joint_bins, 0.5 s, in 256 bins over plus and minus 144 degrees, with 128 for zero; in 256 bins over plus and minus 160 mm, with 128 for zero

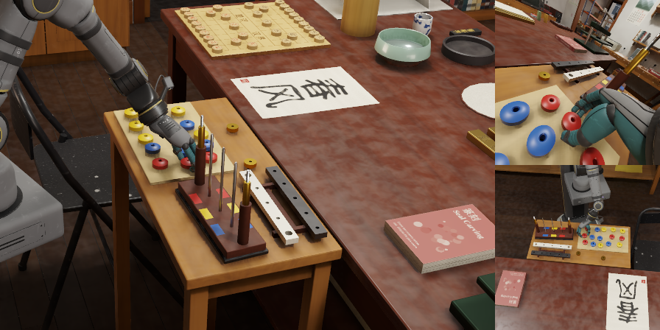R joints 3 24 6 121 110 -43 -25, 477 -94 23, 33 0 -94, -1 -100 0, 34, tips 13 16 105, 20 62 105, 5 62 105. Torso joints 462. Base. Camera -472 -1236 944, 60 60 -53, 74 -67 6

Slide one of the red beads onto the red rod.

129 125 129 128 131 127 124 37 129 136 127 128 125 127 128 125 127 128 128 128 128
